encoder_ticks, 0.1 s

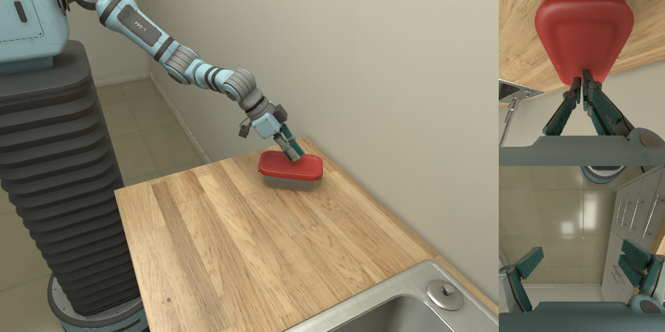R joints 70 0 45 0 -115 0, 553 -212 216, 0 0 -100, 0 100 0, 120. L joints 26 39 71 9 -72 44, 479 580 98, 36 50 -78, -81 58 0, 2. Torso joints 488. Camera 1077 155 621, -71 35 -62, 44 90 1
2842,2048,2562,2047,739,2048,120,2346,2496,2856,2155,1225,2549,2,488

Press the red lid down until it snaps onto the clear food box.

2840,2048,2568,2048,736,2047,120,2333,2524,2949,2181,1144,2565,38,488
